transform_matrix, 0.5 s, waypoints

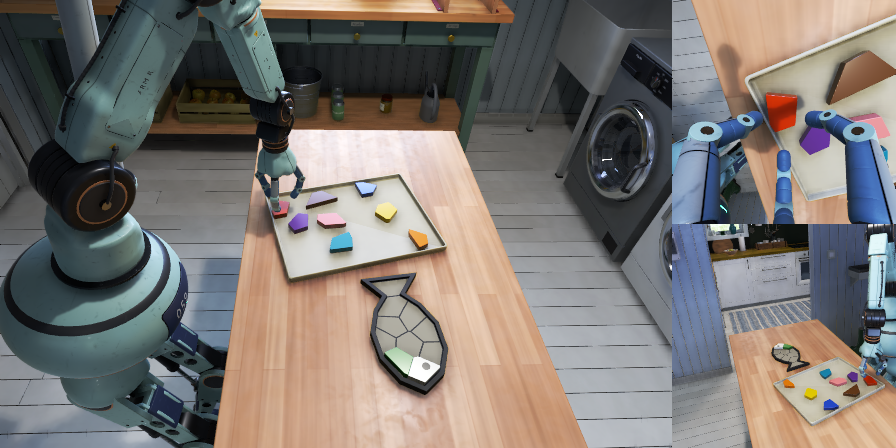R 255 298 860, 1 -1 -100, 82 -57 2, 56, tips 0 -36 147, 31 18 147, -32 18 147. Base. Camera 356 -583 1604, 3 73 -69, 100 -2 3
matrix: 0.572 0.820 0.013 0.255 0.820 -0.572 -0.009 0.298 0.000 0.016 -1.000 0.860; gripper: 0.056; thumb: 0.000 -0.036 0.147; index: 0.031 0.018 0.147; middle: -0.032 0.018 0.147
base: 0.000 0.000 0.000

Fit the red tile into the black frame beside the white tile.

matrix: 0.570 0.821 0.006 0.254 0.821 -0.570 -0.001 0.302 0.003 0.005 -1.000 0.859; index: 0.030 0.018 0.147
